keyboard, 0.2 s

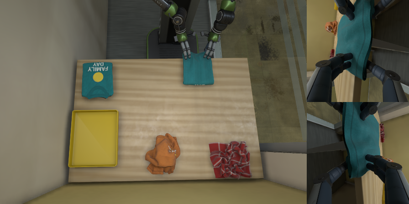R 215 1093 539, 29 45 -84, 1 -88 -47, 35, tips 0 -26 145, 12 26 146, -12 27 147. L 333 1092 539, -32 44 -84, -1 88 47, 21, tips 0 17 142, 12 -20 145, -12 -22 145. Base. Camera 1093, 1 97 22, 100 -1 0

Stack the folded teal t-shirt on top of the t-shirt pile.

R> r2 s1 x9 thumb 0 1 0 index 0 -2 0 middle 0 -5 0 L> r2 s1 x21 thumb 0 -5 -2 index 0 5 -2 middle 0 5 -1
